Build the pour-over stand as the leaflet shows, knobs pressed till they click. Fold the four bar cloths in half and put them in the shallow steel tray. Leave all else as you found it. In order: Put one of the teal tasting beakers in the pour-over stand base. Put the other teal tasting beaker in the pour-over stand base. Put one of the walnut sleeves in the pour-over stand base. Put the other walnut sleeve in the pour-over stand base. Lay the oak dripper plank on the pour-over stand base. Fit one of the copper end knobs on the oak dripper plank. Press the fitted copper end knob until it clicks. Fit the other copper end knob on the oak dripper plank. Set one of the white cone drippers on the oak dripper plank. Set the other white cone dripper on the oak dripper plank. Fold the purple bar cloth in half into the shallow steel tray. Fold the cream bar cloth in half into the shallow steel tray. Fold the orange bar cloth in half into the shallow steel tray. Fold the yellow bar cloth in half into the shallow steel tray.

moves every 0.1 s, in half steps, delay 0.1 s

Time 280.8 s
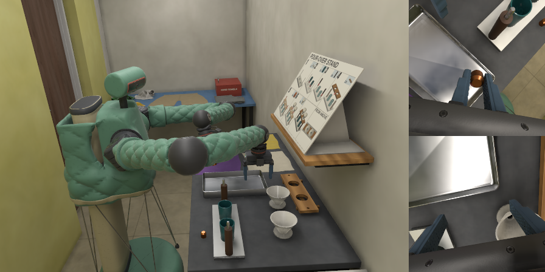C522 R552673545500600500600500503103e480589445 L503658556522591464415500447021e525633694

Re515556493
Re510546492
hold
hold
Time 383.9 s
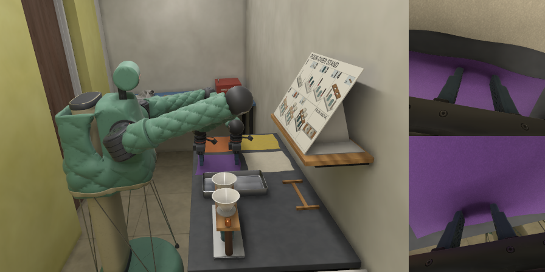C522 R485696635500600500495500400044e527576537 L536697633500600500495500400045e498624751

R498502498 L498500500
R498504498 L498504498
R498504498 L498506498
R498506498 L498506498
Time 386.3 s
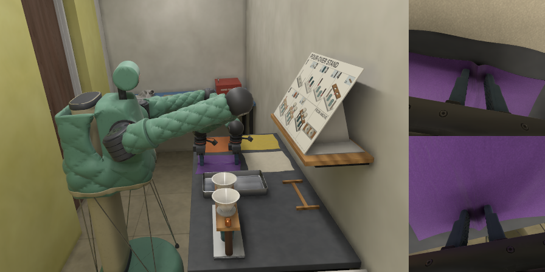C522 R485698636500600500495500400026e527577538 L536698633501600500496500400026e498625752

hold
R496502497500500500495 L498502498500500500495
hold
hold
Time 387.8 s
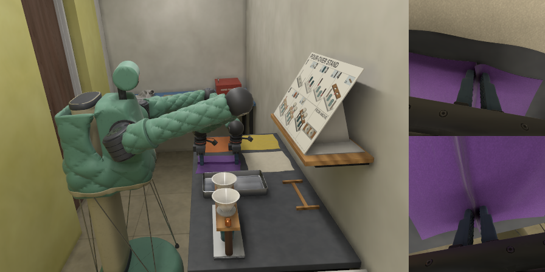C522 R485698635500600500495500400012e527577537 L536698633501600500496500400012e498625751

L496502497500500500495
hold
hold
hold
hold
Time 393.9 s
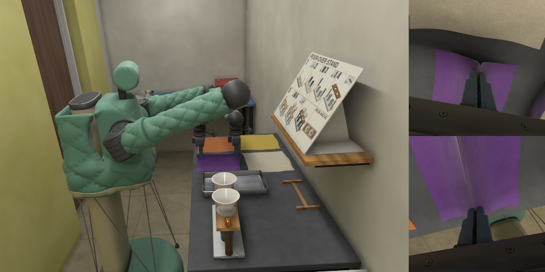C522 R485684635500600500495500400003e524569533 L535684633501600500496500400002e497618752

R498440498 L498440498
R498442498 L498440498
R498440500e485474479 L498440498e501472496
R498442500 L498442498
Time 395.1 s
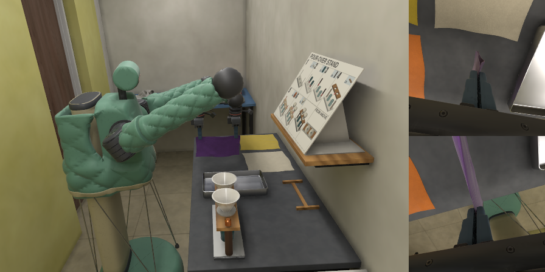C522 R485657635500600500495500400003e516555523 L535657633500600500496500400002e496604752

R498498498
hold
hold
hold
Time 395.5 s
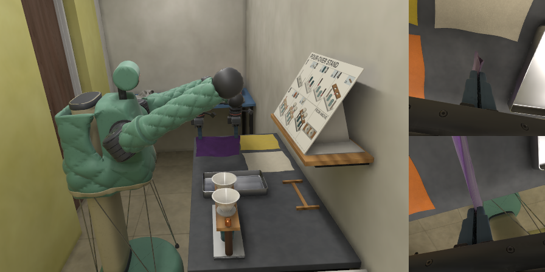C522 R485657635500600500495500400003e515555523 L536657633500600500496500400002e496604752

hold
hold
hold
hold
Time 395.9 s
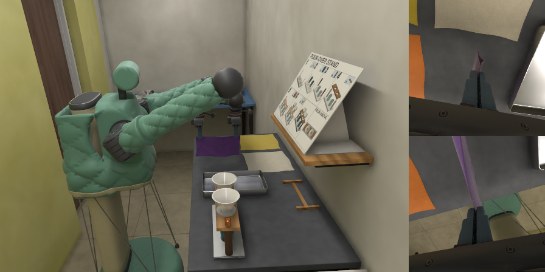C522 R485657635500600500495500400003e516555523 L535657633500600500496500400002e496604752

hold
hold
hold
hold
R499498492 L499496492
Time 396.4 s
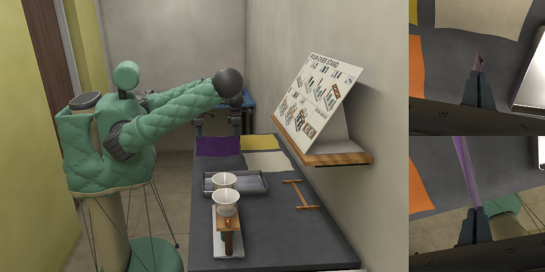C522 R485657635500600500495500400003e516555523 L535657633500600500496500400002e496604752

R501498482 L501496482
R504498466498500500500 L506498466
R508496451e491506456 L508498453498498502500e526502464
R510496439496500499500 L510498441496498501500
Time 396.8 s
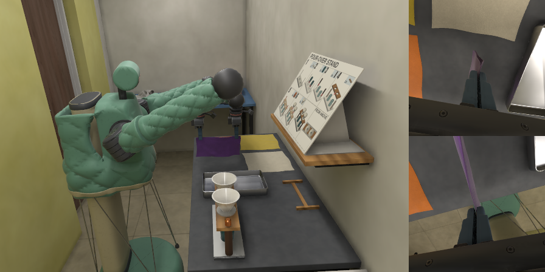C522 R486657632500600499496499400003e515555520 L536657630500600500495500400002e498604749

R509496433496498499500 L511496435494498499500
R509498431494498499500 L511496433
R511498431 L511496433496498499500
R512498429496498501500 L513498433494498499500
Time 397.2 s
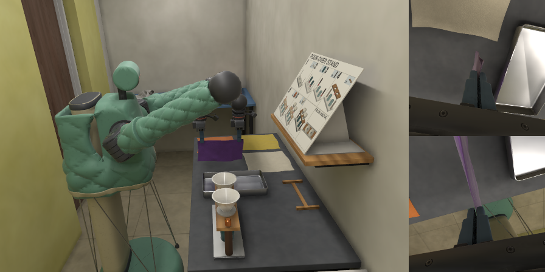C522 R488657619500600496496496400003e512555507 L539657617500600497497497400002e504604740

R512498429496498501500e478516427 L511498433e531506446
R512498429494498501500 L512498431494498499500e532506442
R511496431494500499500 L511496433e530504444
R511496431494500499500 L513498433494498499500
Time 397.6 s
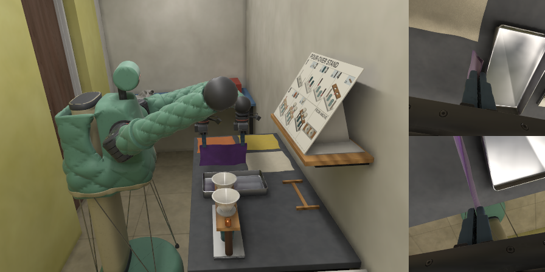C522 R491657605500600493498493400003e506557492 L542657603500600494498494400002e511604729

R511496433496498499500 L511498433
R511498433496498499500 L511498435494498499500
R511498431494498499500 L513496435
R511498431494498501500e466520436 L513496435494498501500
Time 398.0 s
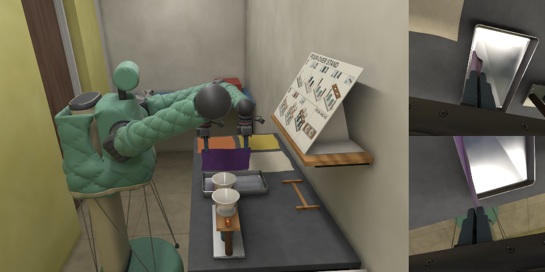C522 R494657590500600491498491400003e499560477 L545657590500600491499491400002e516604717

R511496433494498501500 L511496435494498501500
R511496435 L510496437494498499500
R511496435494500499500 L511496435494500499500
R511498433494500499500 L513496435494500499500
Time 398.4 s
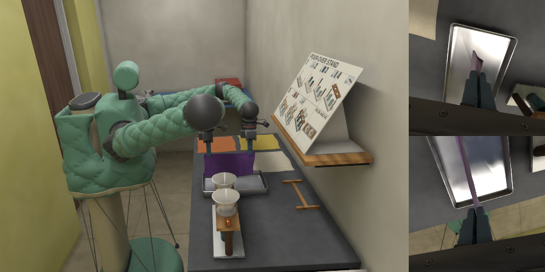C522 R497657576500599487500487401003e491564463 L547657576500599487500487401002e521606706

R513498435494498499500e459526444 L512498437494498499500
R513498435e454526446 L512500437494498499500e512508439
R510500439494498501500 L510502441494498499500
R505512448494498501500 L506512450494498499500
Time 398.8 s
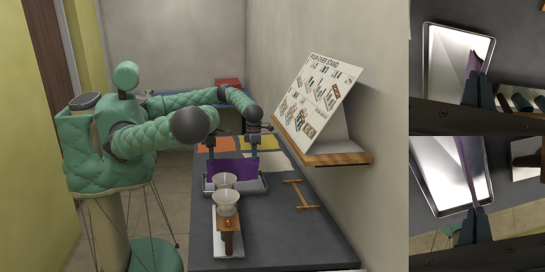C522 R500657561500599484500484401003e481569451 L551658562500599484501484401002e524606694

R502526462492500501500 L502524462492500499500
R500526476 L502526478
R500516490494500499500 L500516488496500499500
R497506495 L497504495
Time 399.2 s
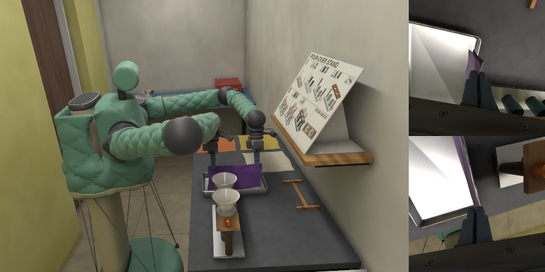C522 R501662552500598480501480402003e477574445 L552662553500598480501480402002e525610688

L496498499498500500500
hold
hold
L498498502
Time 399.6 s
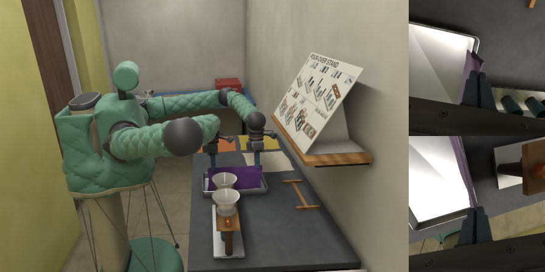C522 R501663551500598479501479402003e477574445 L552663552500598479501479402002e525611687

hold
R497496506 L497498504
R497496508 L497498506
hold
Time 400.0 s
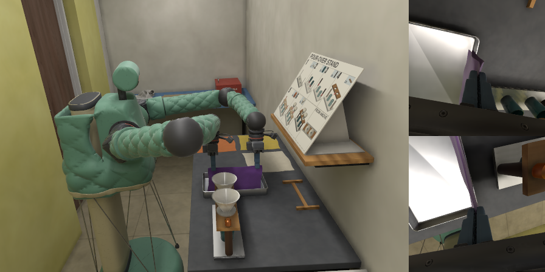C522 R501663551500598479501479402003e477574445 L552663552500598479501479402002e525611688

R497498504 L497496504
hold
hold
hold
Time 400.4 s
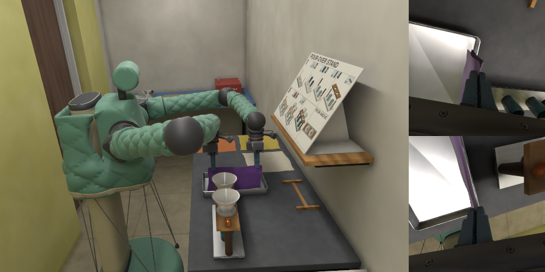C522 R501663552500598479501479402003e478574446 L552663553500598479501479402002e525611688

hold
hold
hold
hold
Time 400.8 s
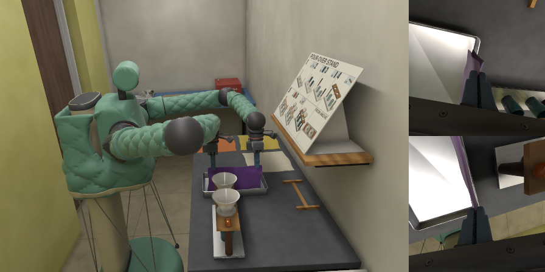C522 R501663552500598479501479402003e478574446 L552663553500598479501479402002e525611688

hold
hold
hold
hold
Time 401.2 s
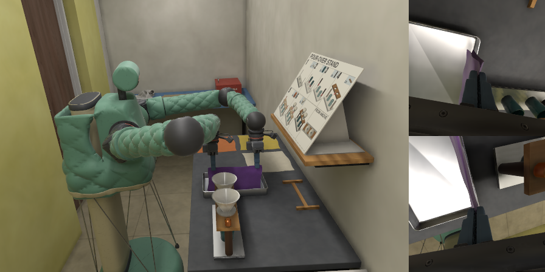C522 R501663552500598479501479402003e478574446 L552663553500598479501479402002e525611688

hold
hold
hold
hold
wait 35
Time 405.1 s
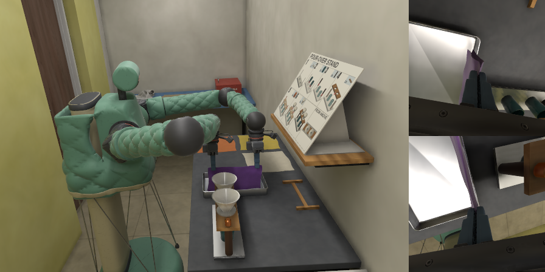C522 R501663552500598479501479402003e478574446 L552663553500598479501479402002e525611688

hold
hold
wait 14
R498500502 L498500502
R500504502 L500506502498500500500
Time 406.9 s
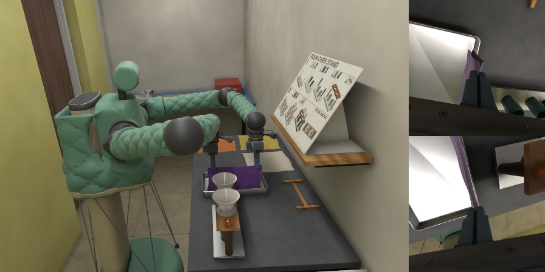C522 R501663552500598479501479402003e478574446 L552663553500598479501479402002e525611688

R502514500498500500500 L502514500496500499500
R504520503494500499500 L504520503494500499500
R503524507494500499500e528502525 L503524507494500499500
R502526514494500501500 L502526514494500501500
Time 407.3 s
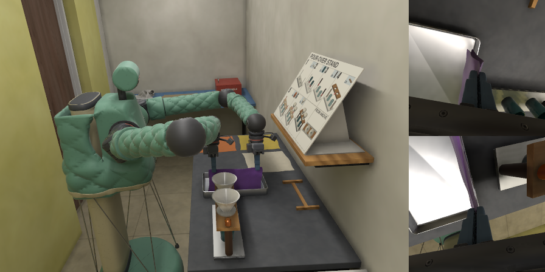C522 R502666552500597477501477403003e480575447 L552666553500597477501477403002e525613689

R501524520494500501500 L501522520494500501500
R498522526494500499500 L498522526492500499500
R497520528494500499500 L497520528492500499500
R497520528494500499500 L497520528
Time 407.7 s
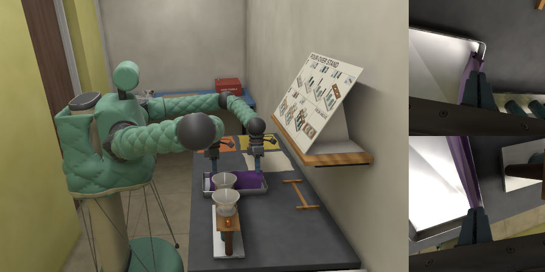C522 R502672555500596473501473404003e488574454 L553672556500596473501473404002e525618694

R497520528494500499500 L498520526494500501500
R497520528494500499500 L498520526494500501500
R497520528494500499500 L497520528494500499500
R497520528494500501500 L497520528494500499500
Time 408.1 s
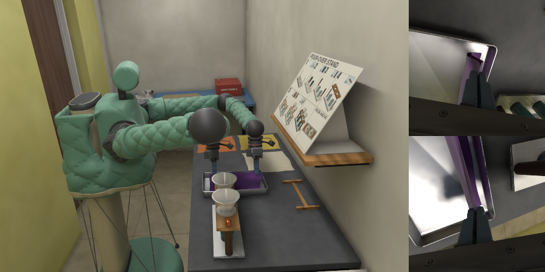C522 R502676561501595469501469405003e496573463 L553677562500595469501469405002e523623701

R495520528e536506542 L497520528
R497522528498500500500 L498522526496500501500
R497522528498500500500 L497520528496500499500
R497522528 L497522528
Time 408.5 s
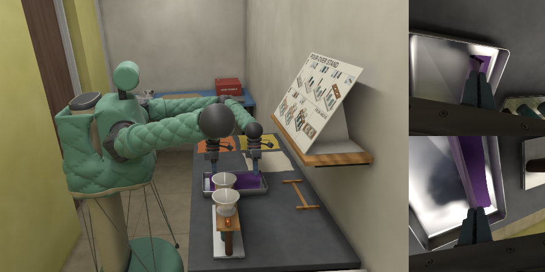C522 R502681566500594466501466406003e503573473 L553681567500594466501466406002e521627708

R497522528498500500500 L497522528498500500500
R498522526 L498522526
R498520526498500500500 L498522526498500500500
R497522528498500500500 L498522526
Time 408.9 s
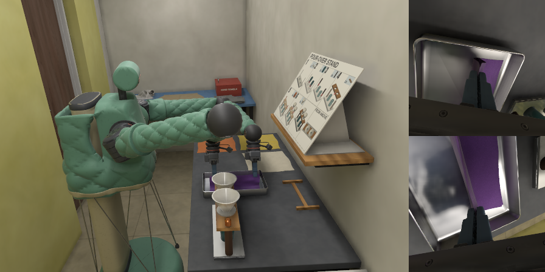C522 R502686572500593464501464407003e509576481 L553687572500594465501465406002e519631713

R497522528 L497522528498500500500
R498522526498500500500 L498522526
R496520524 L498520524496498499500
R496518522 L497516520
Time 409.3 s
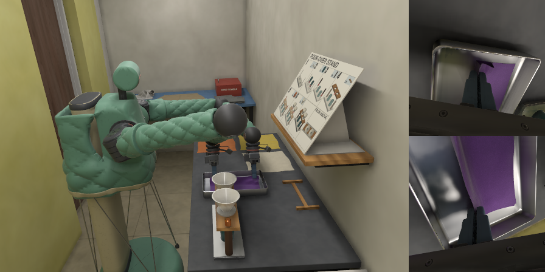C522 R502691577500593463501463407003e515579488 L553692578500593464501464407002e517634718

R497510516e513508522 L497510516498500500500
R498506510e509504518 L498504510e500504502
Re505506509
L498498502
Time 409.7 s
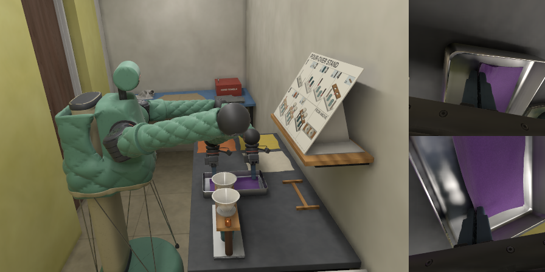C522 R502695580500593463501463407003e517580493 L552695581500593462502462407002e515636722

hold
hold
hold
R498498502498500500500
hold
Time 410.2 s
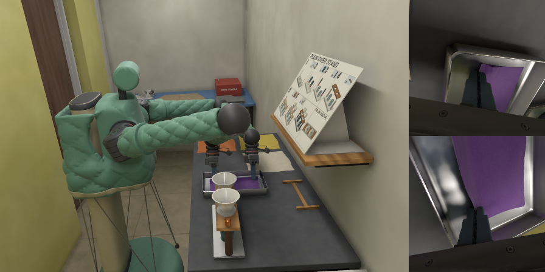C522 R502695580500593463501463407003e518580493 L552695581500593462502462407002e515635722

L498496500
hold
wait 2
R498496502500500500514 L498498500500500500515
hold
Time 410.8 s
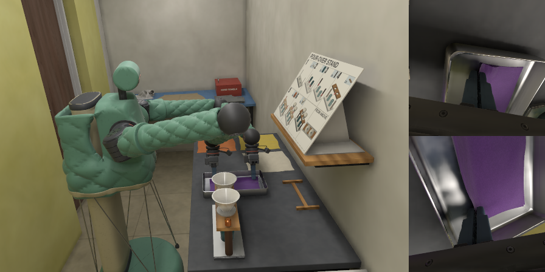C522 R502695580500593462501462407003e518580494 L552695581500593463502463407002e515635722

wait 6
R498498500
hold
hold
hold
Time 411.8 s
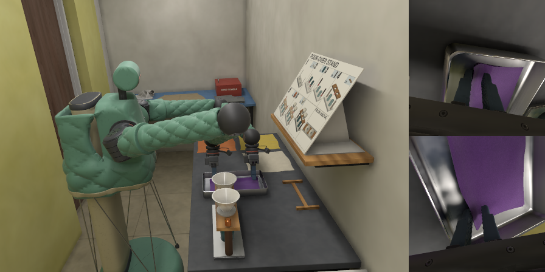C522 R502695580500593462501462407017e518580494 L552695581500593463502463407017e515635722

R497494504 L497492504
R497488506 L499486506
R498476512 L498476512
R497466516 L497466516
R496458522 L496458522
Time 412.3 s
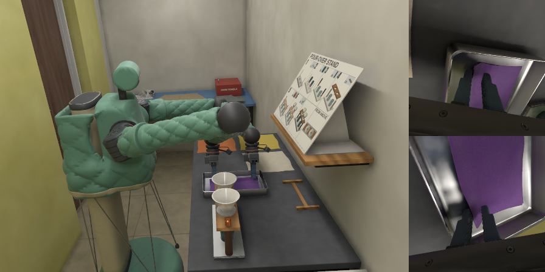C522 R502693581500593462501462407017e518579494 L553693582500593463502463407017e515634723

R496456524502500500505 L496454524502500500505
R497454530506500499500 L497454528506500499500
R499454532512500500510 L497454530512500500510
R496456534518500501500 L496456534518500501500
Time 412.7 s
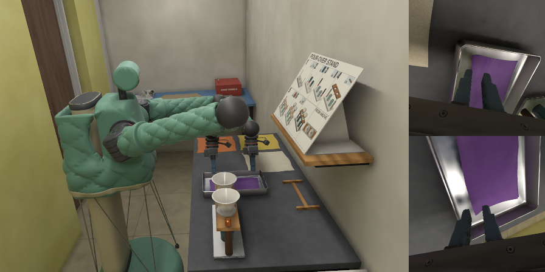C522 R502684586501593464501464407022e516574496 L552685587501593464501464407019e513630726

R497458532520500499504 L496458534520500501504
R495462532518500499500 L497460532520500499500
R495468528516500501500e493500483 L495466528516500501500
R496476522512500500500 L497476520512500500500
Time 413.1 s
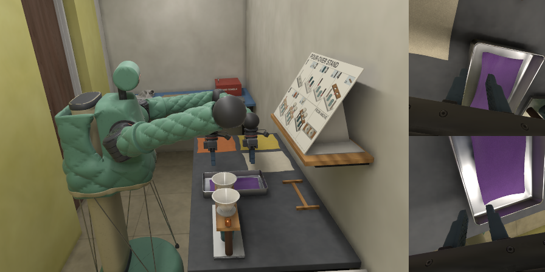C522 R501676593501597476501476403031e514573491 L552676593500597476502476403031e514620727

R498484514508500499500 L498484514508500499500
R499492506
hold
hold
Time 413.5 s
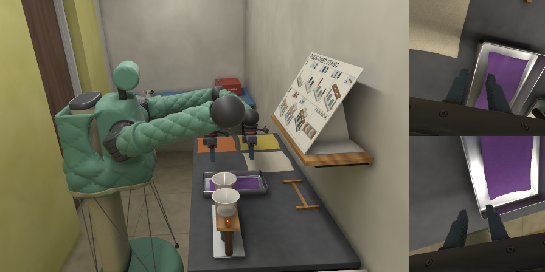C522 R501673596501598482501482402031e513572490 L552673596501598483502483402031e514616726

L498496502
hold
hold
R503500507 L505498505
R512502512502500500503 L512502510502500500503
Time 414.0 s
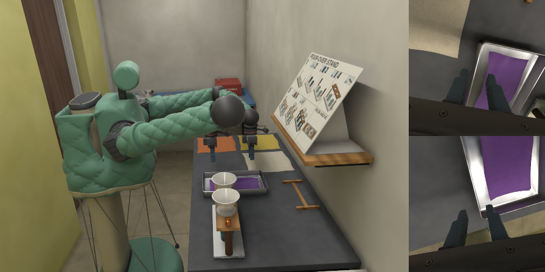C522 R501673595501598482501482402031e513572489 L552673596501598483502483402031e514616726

R527504523504500501500 L527506523504500501500
R539508531504500501504 L538508531504500501504
R552512541506500501500 L550510541504500501500e497502506
R559512546506500499500e521524530 L555512546506500499500e500504502
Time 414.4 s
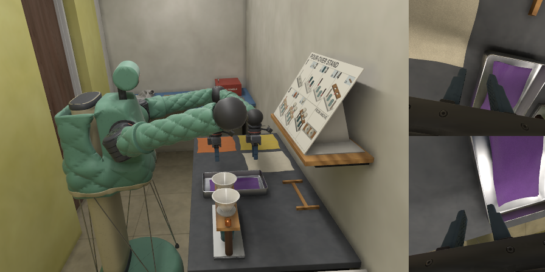C522 R508675600500599485501485401035e515574492 L558675601500599485502485401035e513616727

R561512547506500499500e523522532 L557510548506500499500e500508500
R561510547506500499504 L557508546506500499503
R559514546506498499500 L559512546506500499500
R562512545506500499500 L559514546506500499500
